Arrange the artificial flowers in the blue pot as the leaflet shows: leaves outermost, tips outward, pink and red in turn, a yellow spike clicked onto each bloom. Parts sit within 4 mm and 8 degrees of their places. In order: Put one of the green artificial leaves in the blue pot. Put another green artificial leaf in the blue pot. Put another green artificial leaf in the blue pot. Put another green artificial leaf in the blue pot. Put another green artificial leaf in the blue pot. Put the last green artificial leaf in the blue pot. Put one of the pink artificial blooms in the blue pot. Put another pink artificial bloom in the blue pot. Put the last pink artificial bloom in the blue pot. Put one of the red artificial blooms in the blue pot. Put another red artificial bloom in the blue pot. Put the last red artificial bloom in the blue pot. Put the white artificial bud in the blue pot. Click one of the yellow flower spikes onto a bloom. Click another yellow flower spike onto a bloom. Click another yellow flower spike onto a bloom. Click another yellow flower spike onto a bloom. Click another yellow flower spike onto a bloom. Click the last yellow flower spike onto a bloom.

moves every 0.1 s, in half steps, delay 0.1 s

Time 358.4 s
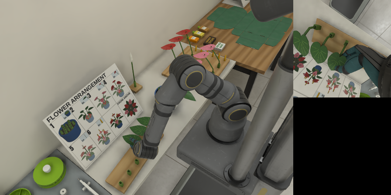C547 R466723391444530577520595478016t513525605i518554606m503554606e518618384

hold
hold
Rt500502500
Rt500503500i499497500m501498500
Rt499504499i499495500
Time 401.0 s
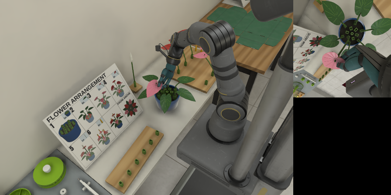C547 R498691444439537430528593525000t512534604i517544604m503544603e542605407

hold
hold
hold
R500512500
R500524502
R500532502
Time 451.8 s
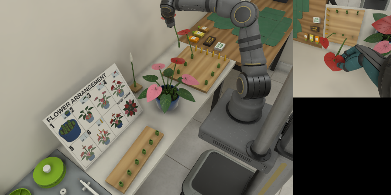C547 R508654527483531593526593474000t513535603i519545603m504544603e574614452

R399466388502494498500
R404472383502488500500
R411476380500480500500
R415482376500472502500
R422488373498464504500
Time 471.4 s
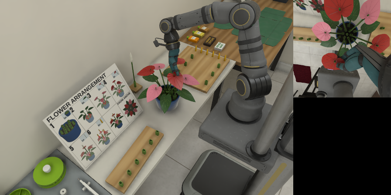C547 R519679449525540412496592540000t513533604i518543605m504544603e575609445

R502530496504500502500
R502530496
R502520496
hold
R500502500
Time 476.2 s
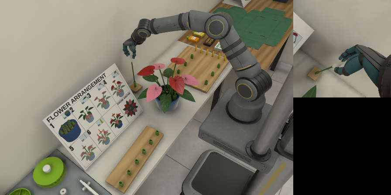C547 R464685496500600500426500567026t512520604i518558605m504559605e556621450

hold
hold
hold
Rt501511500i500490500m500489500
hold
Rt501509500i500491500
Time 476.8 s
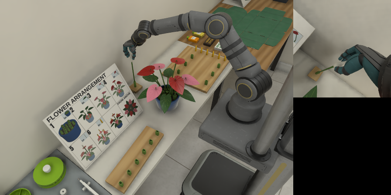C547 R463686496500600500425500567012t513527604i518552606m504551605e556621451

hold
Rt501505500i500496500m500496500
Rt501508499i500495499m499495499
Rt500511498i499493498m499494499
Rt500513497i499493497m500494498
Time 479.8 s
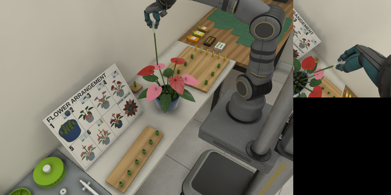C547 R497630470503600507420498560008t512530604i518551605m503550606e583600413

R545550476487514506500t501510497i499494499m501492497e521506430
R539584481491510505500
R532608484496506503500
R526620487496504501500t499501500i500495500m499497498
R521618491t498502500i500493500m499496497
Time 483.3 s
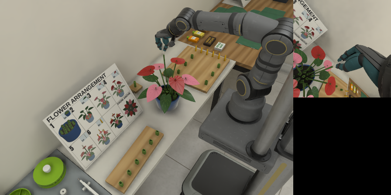C547 R505657466504599514425493566006t513531605i517550606m502549606e586602399

R516532488
hold
R502504500
hold
R500500502500500498500
hold
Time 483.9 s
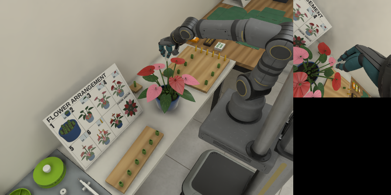C547 R508662464504599514425494566006t513531605i517550606m502549606e588603395

hold
R502500502497500506500
R504500501495500509500
R506502499494500511500
R504502501494500511500
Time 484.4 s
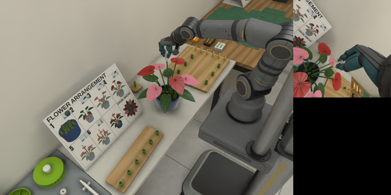C547 R508662463501599513425493566006t513531605i517550606m502549606e590604395

R502506500
R502508502
R500508502
R500508502
R500506502
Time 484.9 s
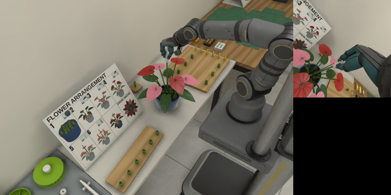C547 R508664463497599511426491566006t513531605i517550606m502549606e591604395

hold
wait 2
R500502502
R498504500
R498508500
R500508502
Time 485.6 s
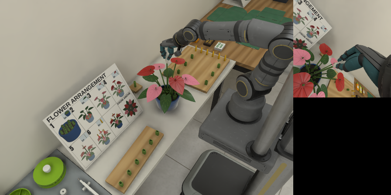C547 R508665463497599511426491566006t513531605i517550606m502549606e590603395

R500508502
R500508502
hold
hold
hold
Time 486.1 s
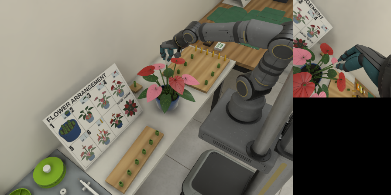C547 R508666463497599511426491566006t513531605i517550606m502549606e590603395

hold
R500514502
R502526502
R501534504
R501532504
R500522502
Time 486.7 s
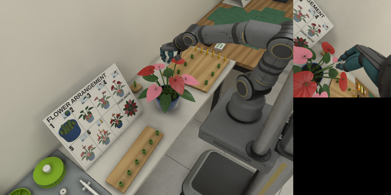C547 R508670463497599511426491566006t513531605i517550606m502549606e589603396

hold
hold
hold
Rt499500500i500495499m501499500
R499498504i500498500
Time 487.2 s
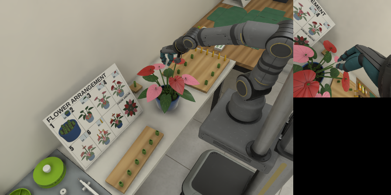C547 R508673463497599511426491566007t513530605i517550606m502549606e589603397

R498488504t500500499i500501500m500501500
R497478506t501500500i500502500
R499470510t501500500i500503500m499502500
R502468516t500498500i500503500m500503500
R505472523t500495499i500506499m500505499
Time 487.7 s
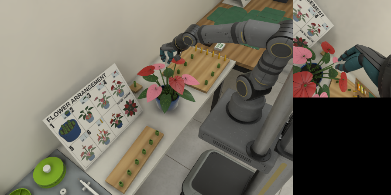C547 R508668464497599511426491566012t513528605i517552606m502552606e589603397

R509476525t500491499i500508499m501508499
R514484530498502502500i500505499m501506499
R522492535494506501500t500495500
R538508547488514502500
R555522558481520504500
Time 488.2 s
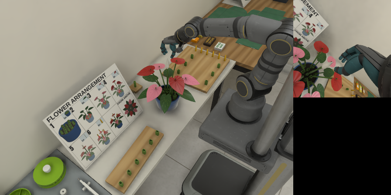C547 R512665471497600508428492569027t513519604i518559605m503559605e590602399

R578540571475530505500
R595554579471536508500t500501500
R606566586472542511500
R611570591478544511500
R613574591485546510500
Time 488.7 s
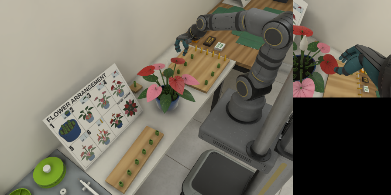C547 R531677487490599490448503586026t513520604i518559605m503559605e589601408

R611572593491544507500
R611574593498542504500
R611572595502538500500
R611572595504536499500
R609570595505532495500
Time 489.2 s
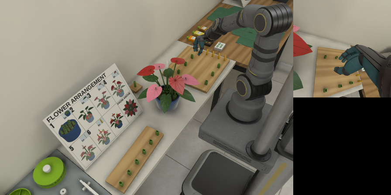C547 R552691505483598490474505596026t513520604i518559605m503559605e587600420

R609570593507528493500
R607570592507524489500
R607572592508520487500
R605572592506514485500
R603570592506510485500
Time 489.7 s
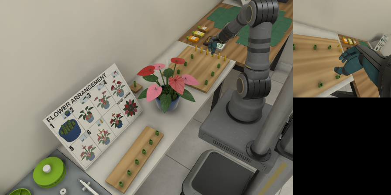C547 R576706524488599497492502600026t513520604i518559605m503559605e587605440

R598568587506506485500
R585560577506502487500
R568552563504498488500
R541532540
R520514521
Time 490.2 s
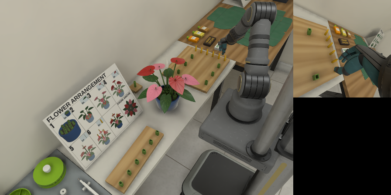C547 R596721541498600499495501600026t513520604i518559605m503559605e597619460

hold
hold
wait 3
R496500499
hold
R496498499
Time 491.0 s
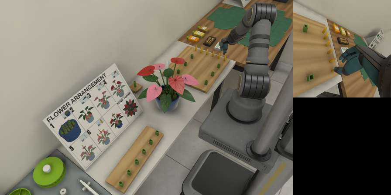C547 R597721542499600500495500600026t513520604i518559605m503559605e598620460

hold
hold
hold
R516510504t500502500i500498500m500498500
R529522508500498498500t500504500m500499500
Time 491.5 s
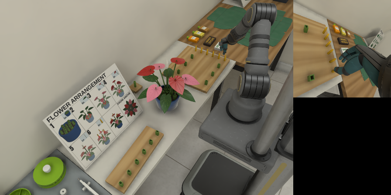C547 R597721542499600500495500600026t513520604i518559605m503559605e597619460

R531544508t501512497i500493499m500496499
R522558505t500502500i500499500m500499500
R512560504t500497500
R504550502
R500530502
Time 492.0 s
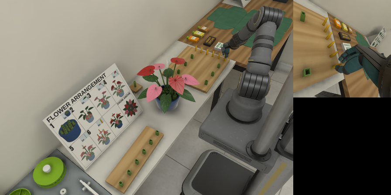C547 R602732543500600500494500600021t513523604i518556605m503557605e608628464

hold
hold
hold
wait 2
R500500498
hold
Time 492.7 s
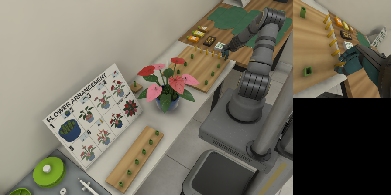C547 R602734543499600500494500600022t513522604i518556605m503557605e610629465

hold
R500500500
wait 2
Rt500504500i500496500m500495500
hold
Ri500496500m500495500
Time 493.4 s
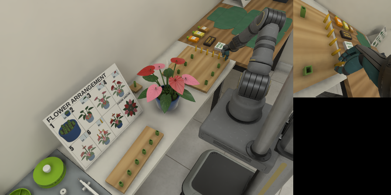C547 R602734543499600500494500600017t513524604i518554605m503553605e610629465

Rt500503500i500496500m500495500
Rt500503500i500496500m500495500
Ri500496500m500495500
Rt500503500i500496500m500495500
Rt500503500i500496500m500495500
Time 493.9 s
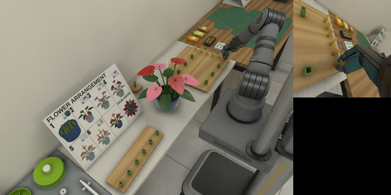C547 R602734543499600500494500600007t513528604i518548605m503546605e610629465

Rt500503500i500496500m500495500
Rt499499500i500495500m500500499
Rt500502499i500499499m500498499
Rt500507498i500497498m501497498
Rt501508498
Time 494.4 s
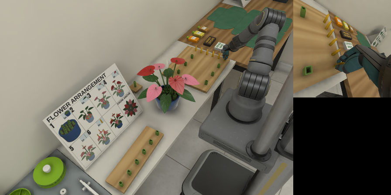C547 R602734543499600500494500600004t513528604i518545605m503544605e610629465

Rt500506498i500498499m500498499
R498488500t500505499
R498468500
R496448498500498498500
R495434495500496498500
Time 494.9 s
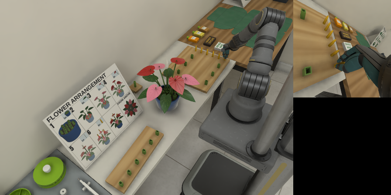C547 R602731543500600500494500600003t513529604i518545605m503544605e609628464

R484428482502488500500
R468424464502478500500
R451422439504464501500
R434418419504450499500t500506498i499497499m501497499
R421416405506440499500i499496499
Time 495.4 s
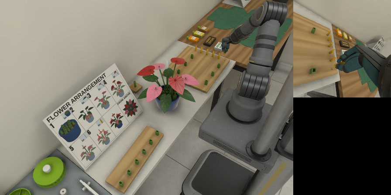C547 R595713534500600503475497597003t513530604i518545605m503544605e605614451

R415420396506434497500t500507498
R411426392504430497500m500496498
R407434389504428497500
R406440387502426498500
R404444385502424498500
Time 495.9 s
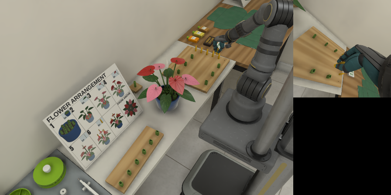C547 R576697512500600508431494572002t513530604i517545605m503544606e596603430

R402450385500422498500
R402454383500420498500
R400460382498420498500e419502427
R400466382498418500500e430508433
R398476382496418499500e447510443
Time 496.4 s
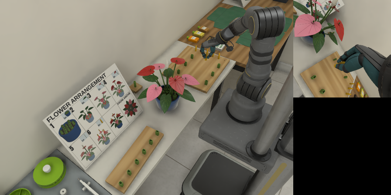C547 R555688486498600508403496523002t514530604i517545605m503544606e578601413

R398486382496418501500e468510452
R405492389496426501500e485506462
R414496402494438501500e494506471
R427500424496456501500e499504480
R444504446496474501500e498504484
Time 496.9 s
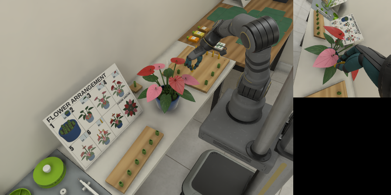C547 R537686465495600504403496476002t514530604i517545605m503544606e573603405

R464504467e499502490
R482502486t499504499i500497499m501497499
hold
hold
hold
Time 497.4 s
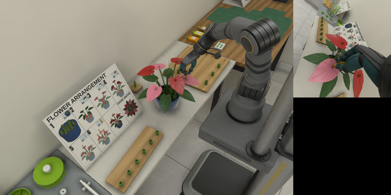C547 R531686459494600503405495468003t513529604i518545605m504544606e573603403

R500500502
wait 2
R499500504t499505498
Rm500497498
Rt499506498
hold
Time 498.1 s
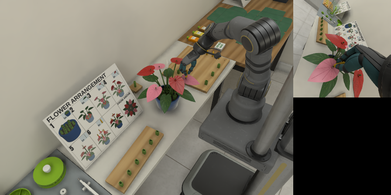C547 R531687460494600503405495469003t513529604i518545605m503544606e573603403

Rt500506498
hold
R500502502499500504500
R500504502501500508500i500496498
R500508500
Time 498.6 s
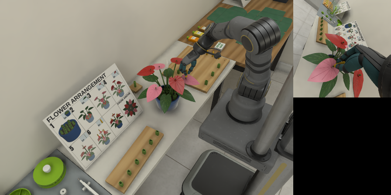C547 R531687460493600503405494469003t513530604i518545605m503545606e573603404

R500510500t500506498m500496498
R500510500500500502500
R500508502i499497499
R500506502
hold
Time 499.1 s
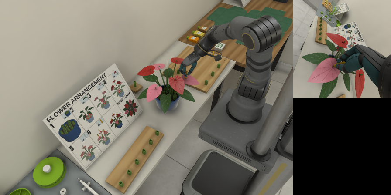C547 R531689460490599503405491469002t513530604i518545605m503544605e574603405

hold
hold
hold
R500504502
R500506502
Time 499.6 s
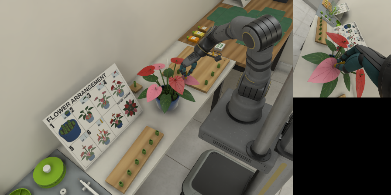C547 R531689460490599503405492469002t513530604i517545605m503544605e574602406

R500510502
R500508502
R500506502
hold
hold
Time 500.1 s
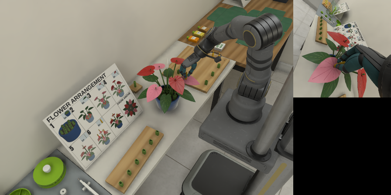C547 R531690460490599503405491469002t513530604i517545605m503544605e575602407

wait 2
Rt500503499i500498499m500498499
Rt500501500i500501500m500499500
Rt500499500m500501500
Rt500498500i500502500m500502500
Rt500498500i500502500m500503500
Rt500497500i500503500m500504500
Rt500493500i500509500m500512500
Rt500494500m500510500
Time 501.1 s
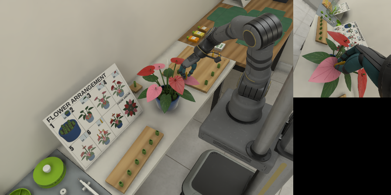C547 R531691460490599503405492469010t513526604i517549605m503548605e575602407

Rt499497500m501507500
hold
R502488502
R502466502
R502448502
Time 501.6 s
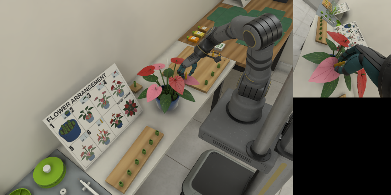C547 R531689460490599503405491469022t512522604i517556605m504557605e574602405

R502442500500502500500e478514453
R507450509500506500500e480512467
R515464524498514500500e488506486
R525482544496524499500e496498514
R538500567494536499500e506492535
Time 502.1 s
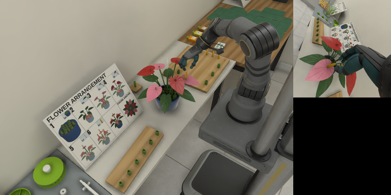C547 R533679462490599504404492473022t512522604i517556605m504557605e571604399

R551518589494548497500
R561532607492558497500
R570542618493566495500
R575548623493570495500
R579550625495572493500
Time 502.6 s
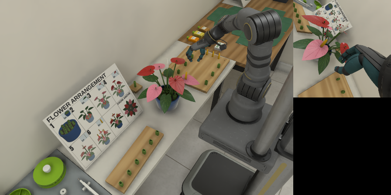C547 R545685482493600501401493512022t512522604i517556605m504557605e577601412

R581552623495572493500
R581554621497572494500
R581556621497570494500
R581558619499570494500
R582560617499570494500
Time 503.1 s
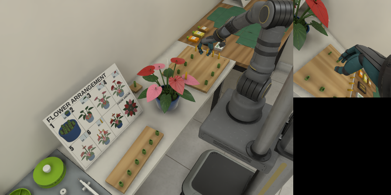C547 R564697510497600498424499565022t512522604i517556605m504557605e598604435

R582560615501570494500
R582562615501570496500
R582564611501568496500
R583564607502566496500
R577562595502560496500
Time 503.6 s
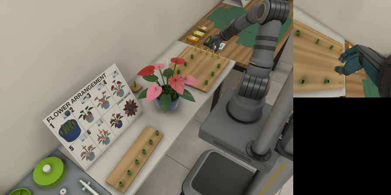C547 R580709532498600498460502592022t512522604i517556605m504557605e601611449

R564558581504550497500
R545546558504536497500
R524526533
hold
hold
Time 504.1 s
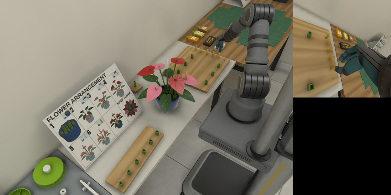C547 R591719546499600500489500599022t512522604i517556605m504557605e596620461

hold
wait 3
R498500498
hold
R498500500500502500500
R498498500
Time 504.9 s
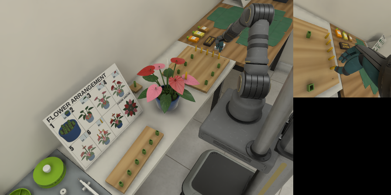C547 R591719546500600500489500599022t512522604i517556605m504557605e596620462

hold
hold
R507516509500504500500
R514536518500508500500
R516556520500508500500
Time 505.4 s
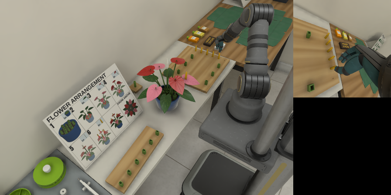C547 R592721546500600500491500600022t512522604i517556605m504557605e596622463

R512566516
R505562507
R503552504
R500530502
hold
